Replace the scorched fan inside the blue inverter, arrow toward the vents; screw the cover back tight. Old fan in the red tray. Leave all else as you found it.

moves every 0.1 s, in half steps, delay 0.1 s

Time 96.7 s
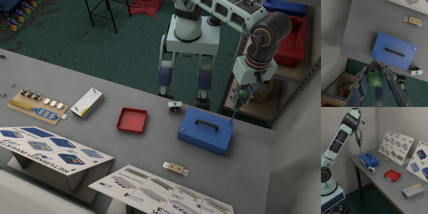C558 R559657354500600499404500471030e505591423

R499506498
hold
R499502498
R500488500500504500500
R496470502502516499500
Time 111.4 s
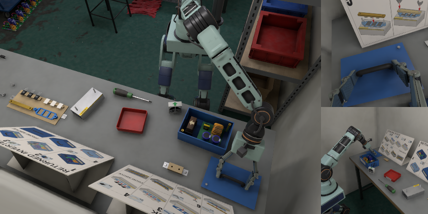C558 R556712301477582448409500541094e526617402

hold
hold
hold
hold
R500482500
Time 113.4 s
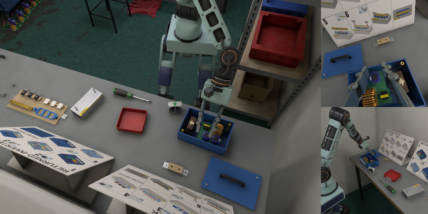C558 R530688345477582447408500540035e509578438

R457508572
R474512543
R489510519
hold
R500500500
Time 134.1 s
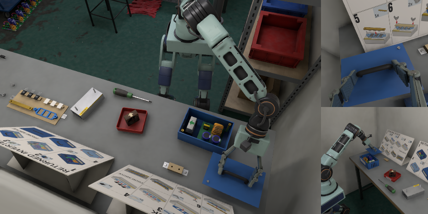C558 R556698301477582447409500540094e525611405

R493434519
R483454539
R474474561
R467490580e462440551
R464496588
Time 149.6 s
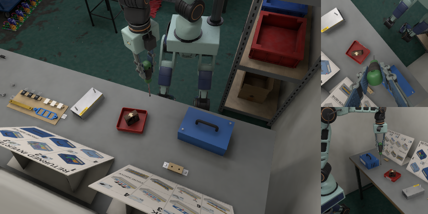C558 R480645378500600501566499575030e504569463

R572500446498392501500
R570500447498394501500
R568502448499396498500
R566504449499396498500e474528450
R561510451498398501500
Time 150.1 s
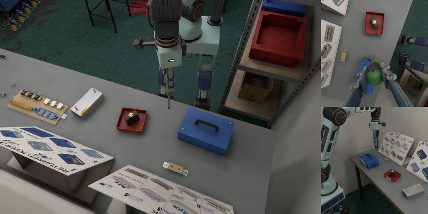C558 R500645363500600501471499596030e500574452

R552524455497404499500
R546536462499410498500
R531536472499428498500
R522528481497450499500
R511514490497474499500
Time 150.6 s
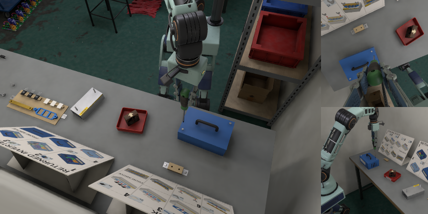C558 R512653353500600501411500546030e496582439

R504504498
R499500503500500500500
hold
hold
hold
R495502494
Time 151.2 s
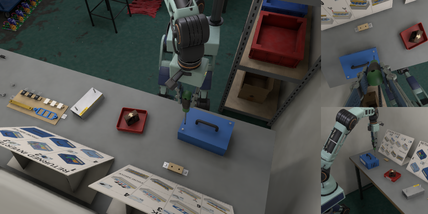C558 R513654352500600500408500539030e495582438

R490506485
R489508481
R490508485
R494512492
R498516496498508501500
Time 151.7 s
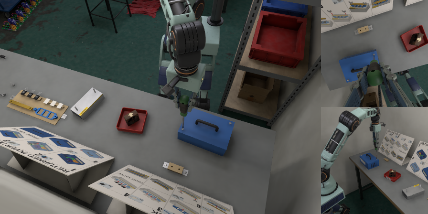C558 R510656348500600500408500539030e494585435

R502512499500550500500
R502506499500594500500
R504506498501616502500
R505506496501620502500
R502506495503620501500
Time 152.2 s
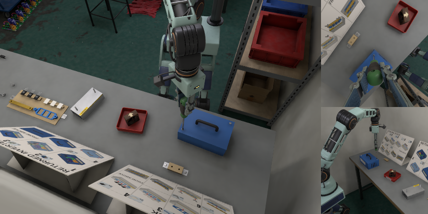C558 R511657348500600500455501589030e498583435

R500506496502620499500
R500506496500620500500e519496498
R500506496501618502500
R499506494502616499500
R498508496500612500500
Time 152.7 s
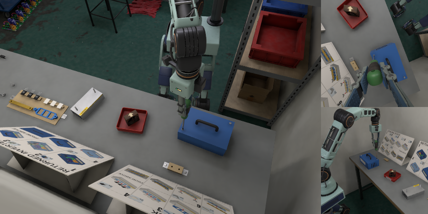C558 R511657347500600500561500580030e504582435

R498508496500614500500
R496508497502612499500
R496506497502612499500
R497506499500612500500
R497506499500614500500
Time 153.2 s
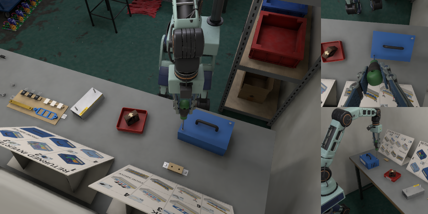C558 R510658346500600500599500486030e510581434

R496506500502614499500
R496506500502612499500
R498506501500610500500
R499506503500612500500
R499506503500614500500e511496504
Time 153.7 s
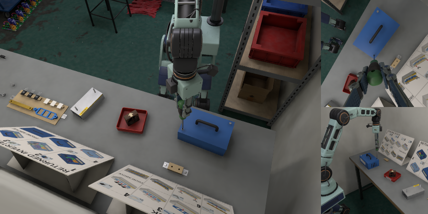C558 R509658347500600500535500406030e515580434

R499506503500612500500
R499506503500612500500
R501506502500612500500
R501506502500606500500
R503506501500566500500
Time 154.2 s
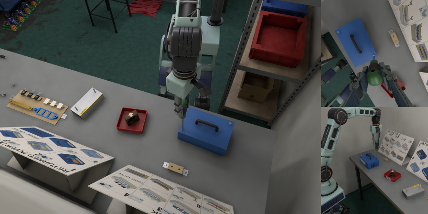C558 R509658348500600500436500423030e518580434

R502506499498522501500
hold
hold
R497498499500494500500
R498490501500482500500
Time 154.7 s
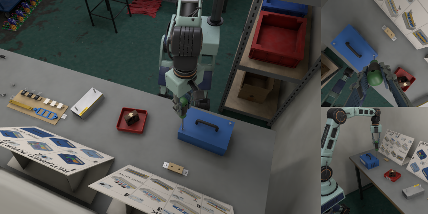C558 R509658348500600500423500436030e520579435

R497488499498444501500
R499494498498406501500
R500500496500390500500
R500500496500388500500
R501500497500388500500
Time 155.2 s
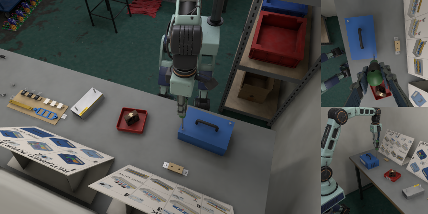C558 R509656347500600500485500401030e518579435

R503500496500386500500
R503500496500384500500
R504500498500384500500
R504500498498384501500
R504500500498388501500e477502502
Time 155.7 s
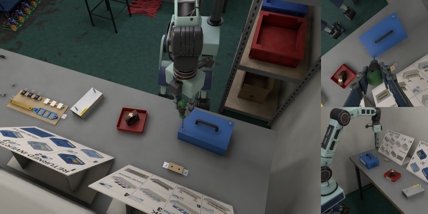C558 R510656346500600500581500441030e513580434

R503500501500386500500
R503500501500386500500
R504500500500388500500
R504500503498384501500
R502500504498386501500
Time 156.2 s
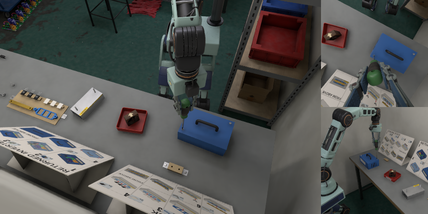C558 R511656347500600500590500544030e508581434

R502498504500388500500
R502500504501386502500
R499500503498388501500
R500500504500388500500
R499500503500384500500e471508500
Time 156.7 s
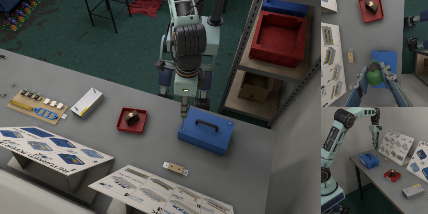C558 R511656348500600500503500600030e503582435

R499500503500384500500
R497500504500394500500
R498500501500436500500
R498500501500478500500
hold
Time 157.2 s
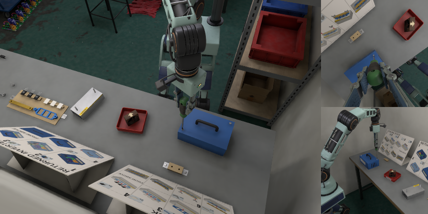C558 R510656348500600500428500569030e497584435

hold
R502500499
R504502498
R504506498
R502512499500508500500
R502510499500548500500
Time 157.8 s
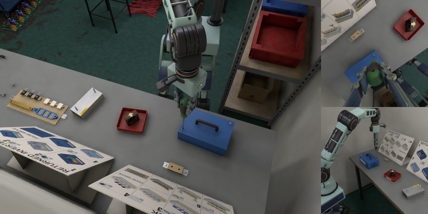C558 R511657348500600500427500569030e497584434

R501508497500592500500
R503508496500612500500
R500508496500614500500
R500508496500616500500
R498508496502618499500
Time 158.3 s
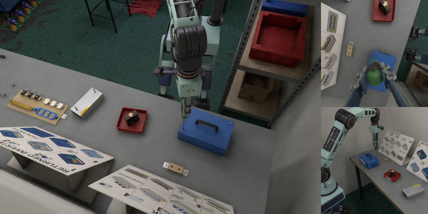C558 R512658348500600500497500600030e502582435

R498508496502616499500
R498508496502618499500e514498498
R498508496502618499500e514498498
R496508497502616499500e516498497
R496508500502616499500e517498499
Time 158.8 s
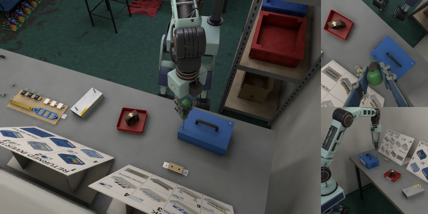C558 R511658346500600500588500547030e507581434

R496508500502618499500e517498499
R496508500502620499500
R496508502502618499500
R496508502502616499500
R496508502502616499500
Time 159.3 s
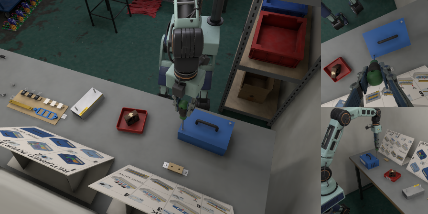C558 R510658346500600499582500442030e512580434

R497508504502618499500
R497508504502618499500
R498508505502616499500
R500508504502618499500
R500508504500618500500
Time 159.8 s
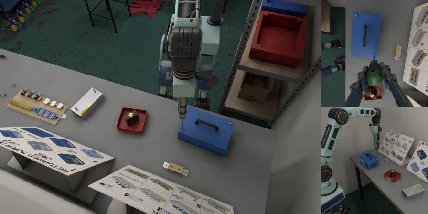C558 R509658347500600500486500401030e517579434

R502508504502608499500
R501508502502568499500
hold
R500506500500506500500
hold
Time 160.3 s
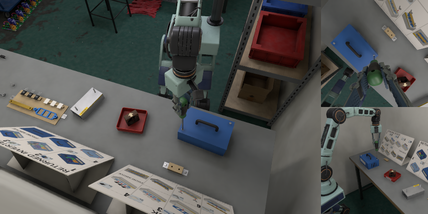C558 R509658348500600500423500437030e521579435

hold
R501498497501494502500
R501490497501480502500
R501490497500444500500
R498494496497406499500
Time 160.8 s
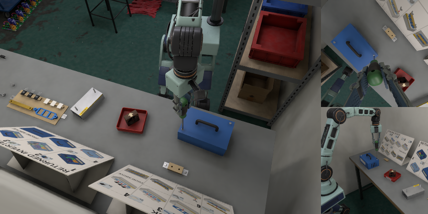C558 R509657348500600500426500432030e521579435

R498500496500390500500
R500500496500388500500e477504498
R502500495500386500500
R501498497498386501500
R504500498498386501500
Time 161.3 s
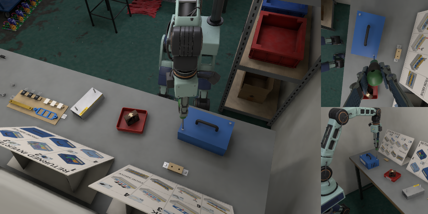C558 R509657347500600500517500401030e516580434

R504500498500386500500
R504500498500384500500
R504500498500386500500
R504500500498386501500
R504500500498386501500
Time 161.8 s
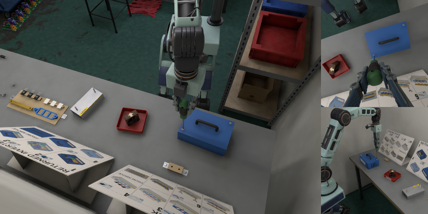C558 R510657346500600500595500470030e512581434

R504500503500386500500e476504500
R504500503501384502500
R502500504500384500500
R502500504500384500500
R500500504498386501500
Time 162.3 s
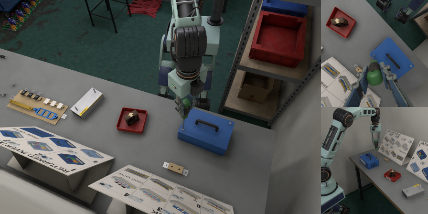C558 R511657347500600500571500571030e506581434

R502500504498384501500
R500498504500386500500
R499500503500386500500
R496500502500388500500e471510500
R497502504498394501500
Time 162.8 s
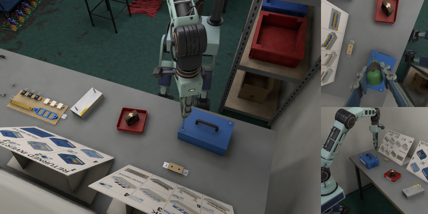C558 R511657347500600500470500595030e501582435

R498508501500436500500
R500512500500484500500
R502510499500544500500
R503508496500594500500
R503508496500614500500
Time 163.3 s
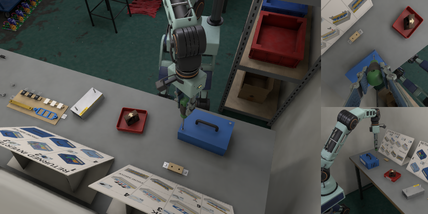C558 R511658348500600500438500579030e498583435

R502508495500616500500
R502508495500618500500
R500508496502616499500
R498508496500618500500
R498508496500618500500
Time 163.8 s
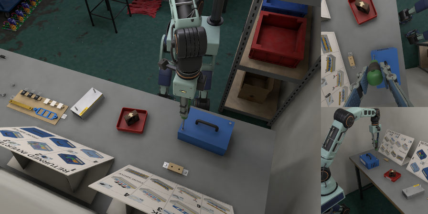C558 R511658347500600500541500591030e505582434

R498508496502618499500
R496508497502618499500e514502496
R496508497502618499500e513500498
R497508499502620499500e515498499
R497508499502618499500
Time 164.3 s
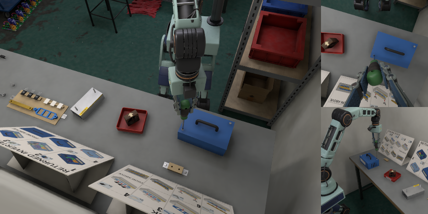C558 R511658346500600500600500505030e509581434

R498508501502620499500
R496508502502618499500
R496508502502618499500
R499508503502616499500
R499508503502618499500
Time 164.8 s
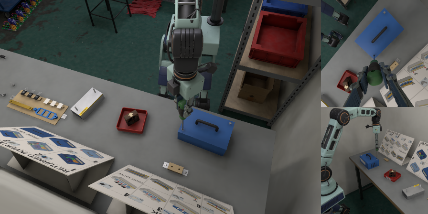C558 R509658347500600500549500413030e514580434

R500508504500618500500
R500508504500618500500
R502508504500616500500
R501508502502610499500
R500508500500568500500
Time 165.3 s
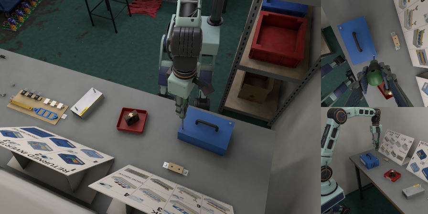C558 R509658348500600500444500417030e520579435

R500508500500528500500
hold
hold
R501498497500494500500
R501490497500482500500
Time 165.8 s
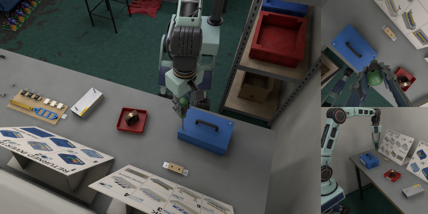C558 R509658348500600500422500437030e521579435

R499488498500446500500
R499494498498406501500
R500500496498388501500
R500500496500388500500
R500500496500388500500e475504499
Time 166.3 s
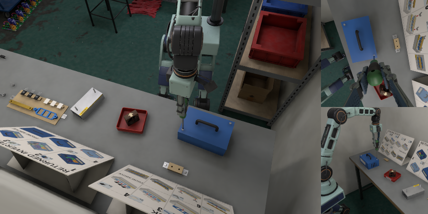C558 R509657347500600500475500403030e519579435

R503500496500384500500
R504498498500384500500
R504498498500386500500
R504500498500388500500
R504500498500386500500
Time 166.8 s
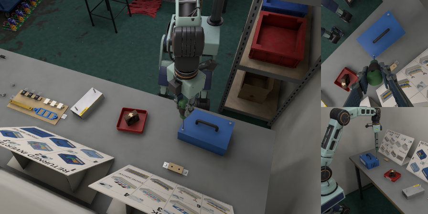C558 R510656346500600500573500432030e513580434

R504500500500386500500
R504500503498384501500
R504502503498386501500
R504500503500386500500
R503500501500386500500
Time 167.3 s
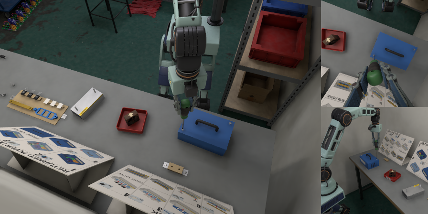C558 R511657346500600500594500534030e509581435

R501500502500384500500e474506501
R500500504500386500500
R500500504500386500500
R500500504498386501500
R499500503498386501500
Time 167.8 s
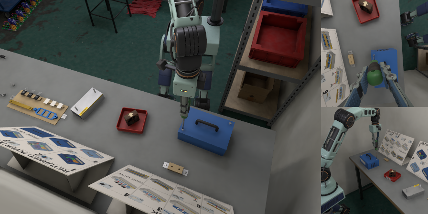C558 R511657347500600500513500599030e503582435

R497500504500384500500
R496500502500392500500
R498506501500432500500
R501512502500486500500
R502512499500546500500
